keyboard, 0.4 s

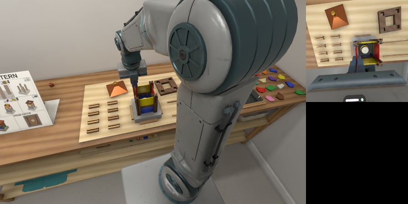R -86 443 458, -3 99 14, 97 0 22, 3. Camera 682, 0 78 62, 100 0 0

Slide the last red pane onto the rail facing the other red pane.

> f36 w2 k2 l1 x3
